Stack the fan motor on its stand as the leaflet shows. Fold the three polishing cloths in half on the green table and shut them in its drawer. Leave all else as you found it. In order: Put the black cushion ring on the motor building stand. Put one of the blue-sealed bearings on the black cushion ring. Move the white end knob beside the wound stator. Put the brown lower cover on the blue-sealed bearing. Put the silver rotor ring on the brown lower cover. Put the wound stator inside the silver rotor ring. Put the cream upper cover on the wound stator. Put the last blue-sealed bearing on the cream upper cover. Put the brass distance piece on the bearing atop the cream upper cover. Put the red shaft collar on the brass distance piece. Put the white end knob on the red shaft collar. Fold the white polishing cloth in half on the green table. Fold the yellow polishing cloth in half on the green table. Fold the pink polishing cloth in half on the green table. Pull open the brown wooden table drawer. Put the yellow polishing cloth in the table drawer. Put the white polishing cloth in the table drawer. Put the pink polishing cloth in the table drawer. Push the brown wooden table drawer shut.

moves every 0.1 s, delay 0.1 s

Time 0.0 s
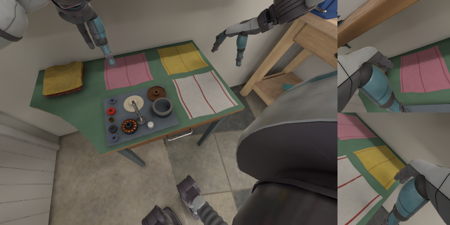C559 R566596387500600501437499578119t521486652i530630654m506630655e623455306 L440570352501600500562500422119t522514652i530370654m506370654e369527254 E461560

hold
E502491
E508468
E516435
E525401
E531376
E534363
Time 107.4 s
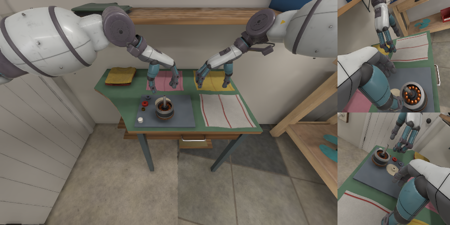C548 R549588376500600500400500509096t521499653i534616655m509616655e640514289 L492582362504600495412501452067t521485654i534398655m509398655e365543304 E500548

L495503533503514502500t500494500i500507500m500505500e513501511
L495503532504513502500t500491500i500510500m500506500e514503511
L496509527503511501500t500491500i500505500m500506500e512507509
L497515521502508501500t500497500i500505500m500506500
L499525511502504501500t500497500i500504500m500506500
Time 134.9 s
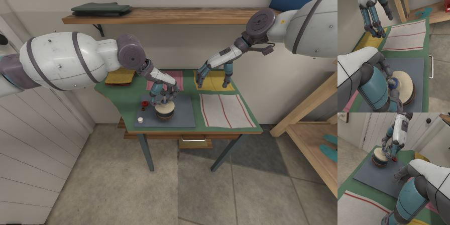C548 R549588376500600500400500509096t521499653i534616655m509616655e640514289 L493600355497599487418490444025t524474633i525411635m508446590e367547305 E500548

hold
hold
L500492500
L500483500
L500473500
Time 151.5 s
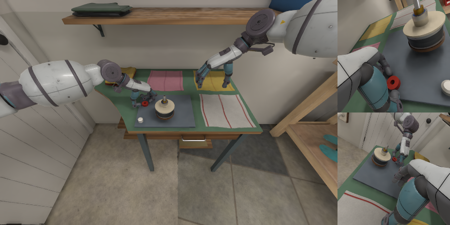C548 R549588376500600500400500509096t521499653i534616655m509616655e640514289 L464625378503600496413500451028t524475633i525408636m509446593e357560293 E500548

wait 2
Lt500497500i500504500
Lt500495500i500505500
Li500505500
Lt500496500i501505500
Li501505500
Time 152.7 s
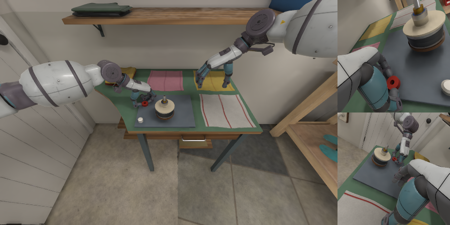C548 R549588376500600500400500509096t521499653i534616655m509616655e640514289 L464625378503600496413500451019t524471633i526417635m509446592e357560293 E500548

Lt500497500m500500496
Lm500500496
Li500504499m500500496
L500498500m500500496
L500495500m500500496
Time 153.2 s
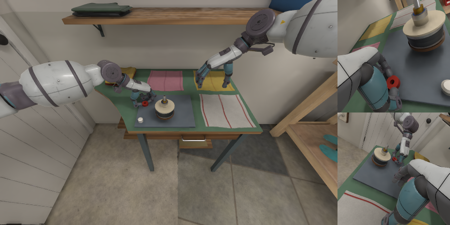C548 R549588376500600500400500509096t521499653i534616655m509616655e640514289 L464625378503600496413500451017t524469633i526417635m509446586e357560293 E500548

L500493500
L500492500t500498498m500499498
L500492500
L500493500
L500493500
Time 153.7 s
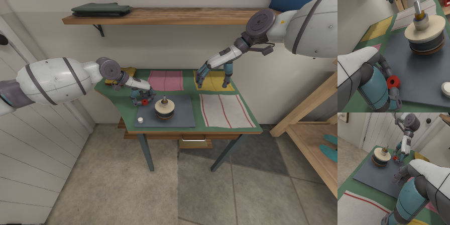C548 R549588376500600500400500509096t521499653i534616655m509616655e640514289 L464621378503600496413500451017t524468633i526417635m509445581e356559293 E500548

L500493500
L500492500e500492502
L500492500e500492502
L500494500e500496501
L500497500
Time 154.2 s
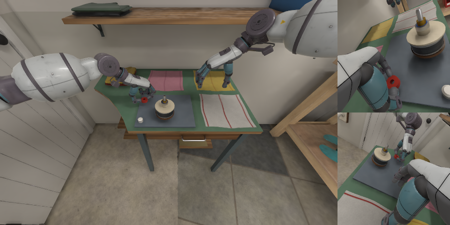C548 R549588376500600500400500509096t521499653i534616655m509616655e640514289 L464617378502600496413500451017t524468633i526417635m509445581e356556293 E500548

hold
hold
hold
L500494500
L500487500
L500479500
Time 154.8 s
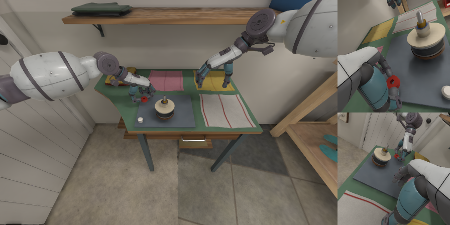C548 R549588376500600500400500509096t521499653i534616655m509616655e640514289 L464616378503600496413500451017t524468633i526417635m509445581e356556293 E500548

L500475500
L500472500
L501472500
L503473498e500487502
L505475496499499500500e500486502
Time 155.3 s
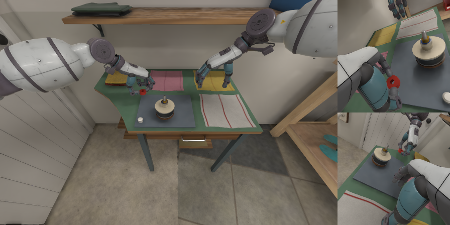C548 R549588376500600500400500509096t521499653i534616655m509616655e640514289 L464602378503600496413500451017t524468633i526417635m509445581e355551293 E500548

L509479493499498500500
L515483489499496501500
L518486486500495501500
L520487484500495501500
L520487484500496501500
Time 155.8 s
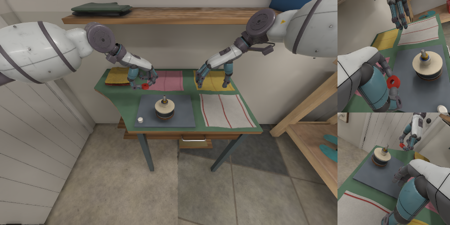C548 R549588376500600500400500509096t521499653i534616655m509616655e640514289 L470592373502600495415499447017t524468633i526417635m509445581e356546295 E500548

L520487484499496501500
L520489485499495500500
L521491484500496500500e507491507
L521495483500498500500e507492507
L521498483
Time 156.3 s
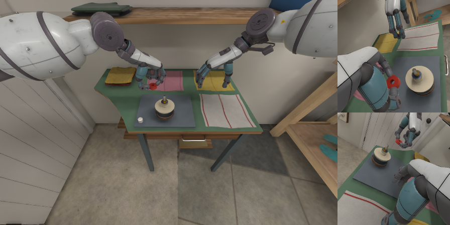C548 R549588376500600500400500509096t521499653i534616655m509616655e640514289 L481586365501600495420498440017t524468633i526417635m509445581e359542298 E500548

L521502483
L521505484
L516507487
L511507491
hold
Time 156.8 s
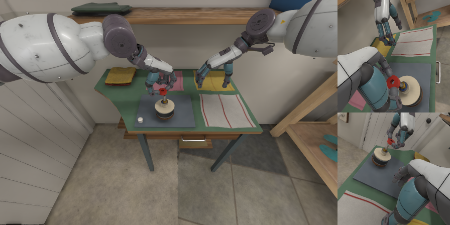C548 R549588376500600500400500509096t521499653i534616655m509616655e640514289 L491587356501600495420498440017t524468633i526417635m509445581e363542302 E500548

L502502499
hold
hold
L499502501501500500500
L499504501
L499506500
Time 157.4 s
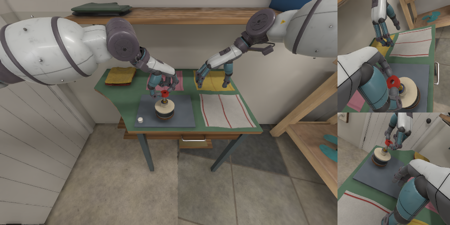C548 R549588376500600500400500509096t521499653i534616655m509616655e640514289 L493588356501600495420498440017t524468633i526417635m509445581e364542302 E500548

L499506500
L500506500
L500506500
L500506500
L500506500
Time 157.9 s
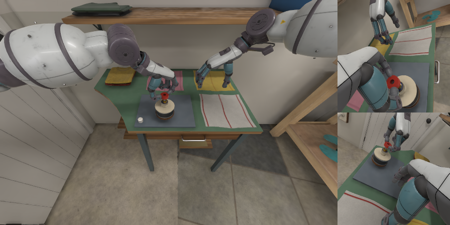C548 R549588376500600500400500509096t521499653i534616655m509616655e640514289 L493592356501600495420498440017t524468633i526417635m509445581e363544302 E500548

L500507500e500499500
L500507500
L500506500
L500506500
hold
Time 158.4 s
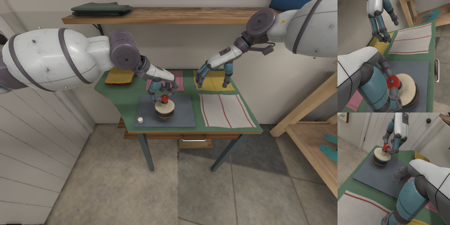C548 R549588376500600500400500509096t521499653i534616655m509616655e640514289 L493595356501600496420498440017t524468633i526417635m509445581e363545302 E500548

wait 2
Lt500499500i501503500
Li500501500
Lt500501500i500500499
Li500499500
Lt500501500i500499500
Lt500502500i500499500
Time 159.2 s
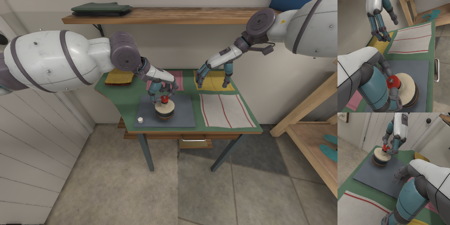C548 R549588376500600500400500509096t521499653i534616655m509616655e640514289 L493596356501600496420498440018t524469633i526416635m509445581e363545302 E500548

Lt500504500i499497500
Lt500507500i499493500m500501504
Lt500504500m500500507
Lm500500508
Lm500500507
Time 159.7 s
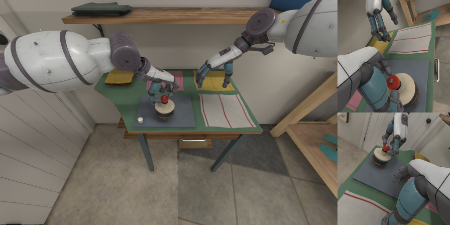C548 R549588376500600500400500509096t521499653i534616655m509616655e640514289 L493596356501600496420498440028t524475633i525409635m509446585e363545302 E500548

hold
Lm500500503
hold
hold
L500492500
L500484500
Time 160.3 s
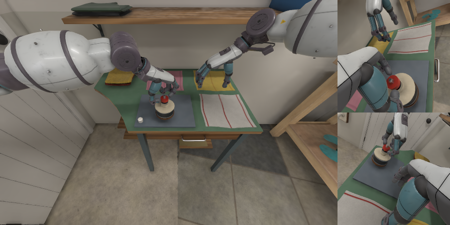C548 R549588376500600500400500509096t521499653i534616655m509616655e640514289 L493596356501600495420498440028t524475633i524408635m509446593e363545302 E500548

L498476499
L494474498500499500500t500499500i500502500
L483482496501498500500t500498500i500502499m500500499
L473494493501497501500t500499500i500501500m500500501e478494479
L466501492502496501500t500499500i500501500m500500501e474496473
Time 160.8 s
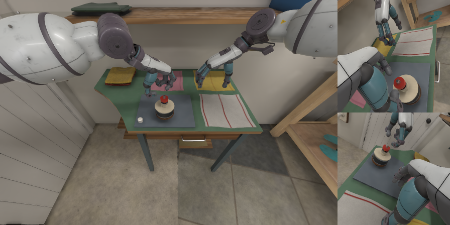C548 R549588376500600500400500509096t521499653i534616655m509616655e640514289 L488586354501600497422499438026t524474633i525410635m509446592e361541300 E500548

L464503491502495500500t500497500i500503500m500500498e474499470
L464505490501495500500m500500499e473502468
L465505491501496501500e477502470
L467508492501496501500t499500500m500500501e480502471
L471512493501496501500t500501500
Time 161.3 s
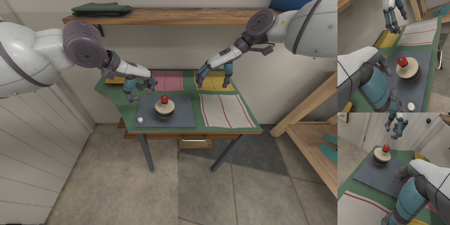C548 R549588376500600500400500509096t521499653i534616655m509616655e640514289 L469588350500600500427500432022t524471633i525413635m509446592e347541284 E500548

L482521495t500499500i500502500m500500499
L493530498t500499500i500501500m500500501
L498536500
L500537501t500497499i500503499m500500498e500512499
L500537500t500500501i500501500m500499500e501511500
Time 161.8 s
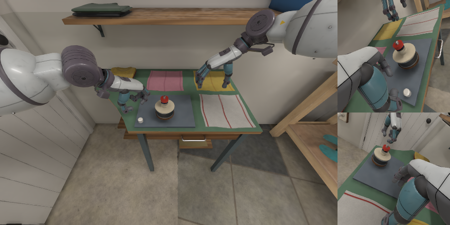C548 R549588376500600500400500509096t521499653i534616655m509616655e640514289 L462602348500600500429500430020t524471633i525414635m509446593e342546276 E500548

L500536500t500500501i500499500m500500501
L500530500
L500521500
L500511500
hold
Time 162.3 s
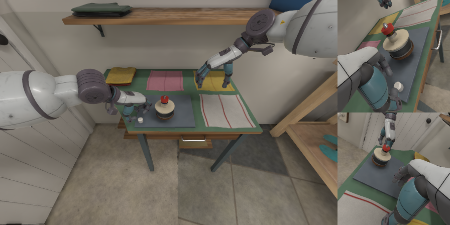C548 R549588376500600500400500509096t521499653i534616655m509616655e640514289 L462617348500600500429500430020t524470634i525414635m509446593e343552276 E500548

hold
hold
L500501500
L500503500
L500506500
L500508500
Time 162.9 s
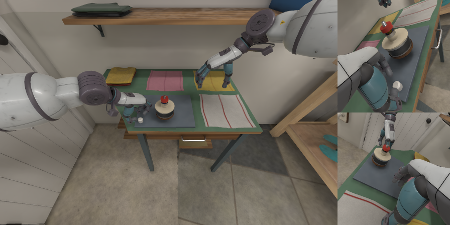C548 R549588376500600500400500509096t521499653i534616655m509616655e640514289 L462618348500600501429500430020t524470634i525413635m509446593e343553276 E500548

L500508500
L500508500
L499508500
L499508500
L500506500
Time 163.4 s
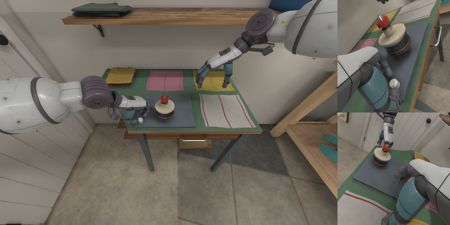C548 R549588376500600500400500509096t521499653i534616655m509616655e640514289 L462623348500600501429500430020t524470634i525413635m509446593e343555276 E500548

L500504500499500500500
L500502500
L500501500
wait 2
Lt500498499i500501500
Lt500495500i500504501
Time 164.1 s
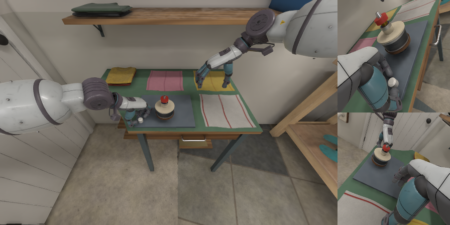C548 R549588376500600500400500509096t521499653i534616655m509616655e640514289 L462624348500600500429500430020t524470634i525413635m509446593e343556276 E500548

Lt500495500
Li501505500
Li501505500
Lt500499500i501505500
Lt500498500i500505500
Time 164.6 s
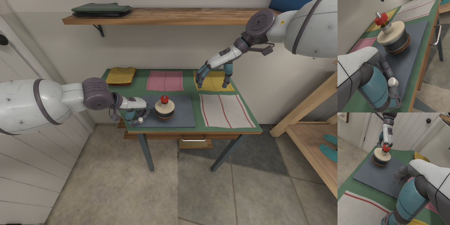C548 R549588376500600500400500509096t521499653i534616655m509616655e640514289 L462624348500600500429500430011t524465634i526420635m509446593e343556276 E500548

Lt500497500i500505500
Lt500500499i500501499m500500499
Lt500498498i500503498m500500497
Lt501496497i501504497m500501496
Lm500500496
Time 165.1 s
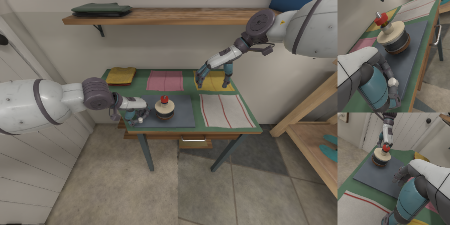C548 R549588376500600500400500509096t521499653i534616655m509616655e640514289 L462624348500600500429500430009t524464633i526423635m509446591e343556276 E500548

Lt501495498i501506498m500500496
Lt500495499m500500496
Lm500500496
Li501505498m500500496
hold
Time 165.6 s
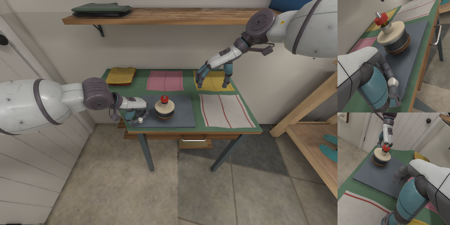C548 R549588376500600500400500509096t521499653i534616655m509616655e640514289 L462624348500600500429500430008t524463633i527424635m509446585e343556276 E500548

Lm500500496
L500497500
L500494500
L500492500m500499498e498493500
L500492500
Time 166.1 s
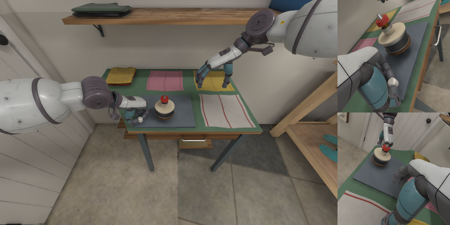C548 R549588376500600500400500509096t521499653i534616655m509616655e640514289 L462623348500600500429500430008t524463633i527424635m509446580e343555276 E500548

L500492500
L500492500
L500492500
L500493500
L500493500
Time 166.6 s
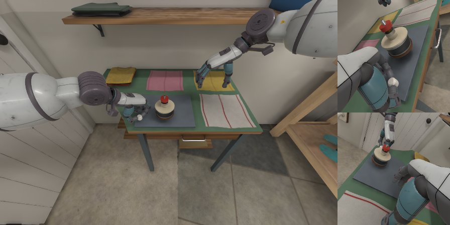C548 R549588376500600500400500509096t521499653i534616655m509616655e640514289 L462618348500600500429500430009t524463633i527424635m509445579e343553276 E500548

L500493500
hold
L500499500
L500500500
hold
L500499500
L500494500
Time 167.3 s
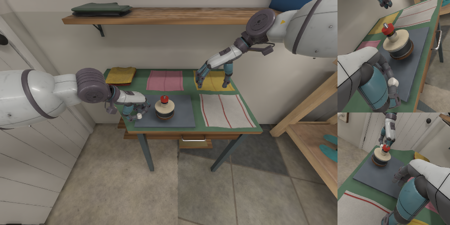C548 R549588376500600500400500509096t521499653i534616655m509616655e640514289 L462616348500600500429500430009t524463633i527424635m509445579e343552276 E500548

L500487500
L500479500
L500473500
L500470500e498485500
L501471500
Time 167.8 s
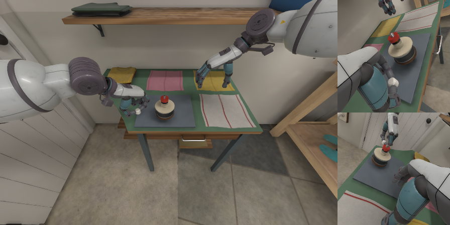C548 R549588376500600500400500509096t521499653i534616655m509616655e640514289 L462606348500600500429500430009t524463633i527424635m509445579e342549275 E500548

L503472501500501500500
L507474501
L513478503500502500500
L519482505501503499500
L523484506501503499500
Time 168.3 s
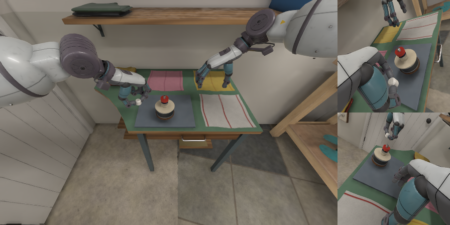C548 R549588376500600500400500509096t521499653i534616655m509616655e640514289 L466593349500600500427500432009t524463633i527424635m509445579e344544279 E500548

L524484506501504500500
L524485506501504500500e515492521
L525487506501503499500e517492521
L526492506501502499500e516496520
L527498506
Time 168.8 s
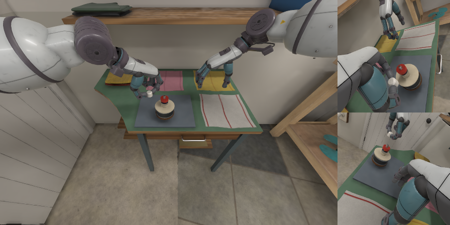C548 R549588376500600500400500509096t521499653i534616655m509616655e640514289 L479585352501600502423502436009t524463633i527424635m509445579e351541289 E500548

L527502507
L526505507
L521506505
L514507503
L507505502
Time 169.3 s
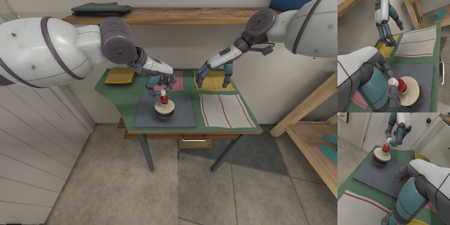C548 R549588376500600500400500509096t521499653i534616655m509616655e640514289 L492587355501600502423502437009t524463633i527424635m509445579e361542300 E500548

hold
hold
hold
L499501500t502495499m500499500
L499503500499500500500
L499504500
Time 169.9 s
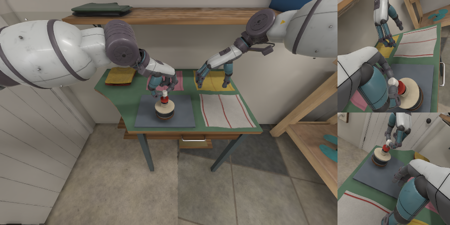C548 R549588376500600500400500509096t521499653i534616655m509616655e640514289 L493588356501600502423503437009t524463633i527424635m509445579e363543301 E500548

L500505500
L500504500
L500504500e500498500
L500504500
L500504500
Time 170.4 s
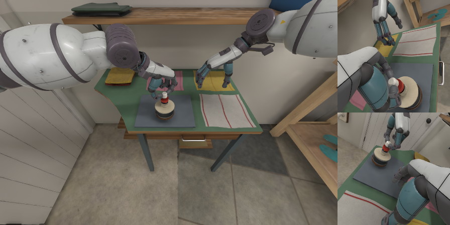C548 R549588376500600500400500509096t521499653i534616655m509616655e640514289 L493590356501600501423502436009t525463633i527424635m509444579e363543301 E500548

L500505499
L500504500
L500502500
hold
hold
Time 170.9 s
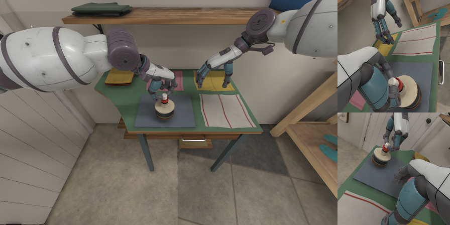C548 R549588376500600500400500509096t521499653i534616655m509616655e640514289 L493592356501600502423502436009t525463633i527424635m509444579e363544301 E500548

hold
L500501500t501492497i501508497
L500502500t501490496i501509496
L500503500t501489496i502510496
L500503500
hold
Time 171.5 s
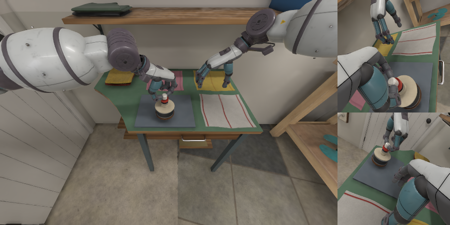C548 R549588376500600500400500509096t521499653i534616655m509616655e640514289 L493592356502600502423502436008t525463632i527424635m509444579e363544301 E500548

L500503500500500501500
hold
hold
L500501500
L500499500t501493498i501508497
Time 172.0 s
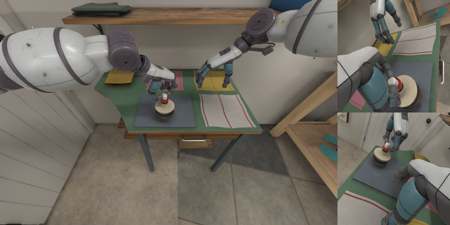C548 R549588376500600500400500509096t521499653i534616655m509616655e640514289 L493592356501600502423502436008t524463632i527424635m509444579e363544302 E500548

Lt500498499i500503499
Lt500500499i500500499
Lt500501500i500499500
Lt500501500
Lt500501500i500499500
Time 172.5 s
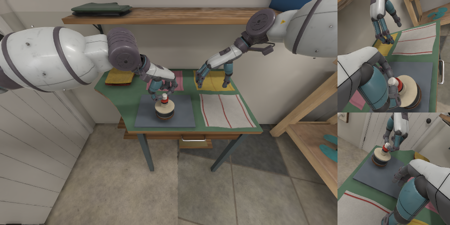C548 R549588376500600500400500509096t521499653i534616655m509616655e640514289 L493592356501600502423502436010t524464633i527422635m509444579e363544302 E500548

Lt500503500i500498500
Li500498499
hold
Lt500504500i499494500m500501506
Lt500506500i498492500m500502509
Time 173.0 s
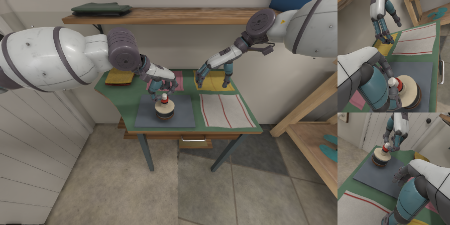C548 R549588376500600500400500509096t521499653i534616655m509616655e640514289 L493592356501600502423502436015t524467633i527420635m509444579e363544302 E500548

Lt500504500m500502509
Lt500501500i499497500m500500507
Lm500500505
hold
Lm500500502
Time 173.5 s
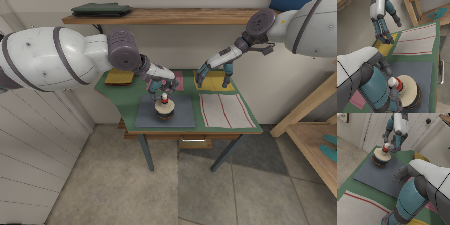C548 R549588376500600500400500509096t521499653i534616655m509616655e640514289 L493592356501600502423502436022t524472633i525413635m509446592e363544302 E500548

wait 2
L500494500t500501500i500499500
L500488500t500502500i500498500
L500480500t500503500i499497500
L500476500
L500473500t500503500i499497500e501485501
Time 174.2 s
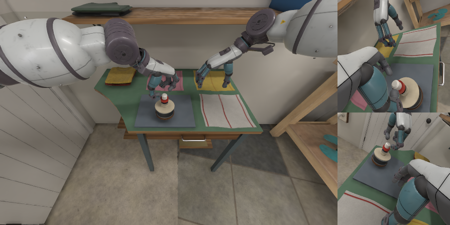C548 R549588376500600500400500509096t521499653i534616655m509616655e640514289 L493586356501600502423502436026t524474633i525410635m509446593e363542302 E500548

L500473500i500498500e501484501
L500478500t500502503i499498502e501489501
L500485500e501494501
L500492500t500501501i500499501e500495500
hold
